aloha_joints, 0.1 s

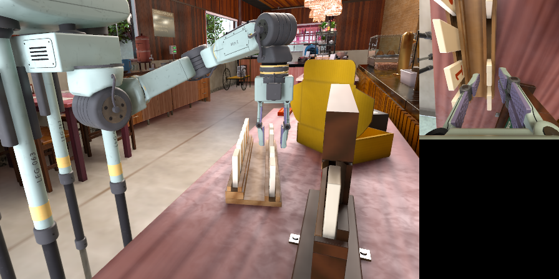R joints -74 104 74 113 -109 -99 37, 638 109 915, 1 0 -100, 98 18 1, 38. Torso joints 578. Base. Camera 745 -537 1116, -37 88 -30, 93 38 -4
[-1.293, 1.812, 1.285, 1.974, -1.907, -1.723, 0.647, 0.32, 0.578, 0.000, 0.000, 0.000]

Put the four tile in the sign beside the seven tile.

[-1.295, 1.780, 1.317, 1.999, -1.868, -1.702, 0.638, 0.32, 0.578, 0.000, 0.000, 0.000]
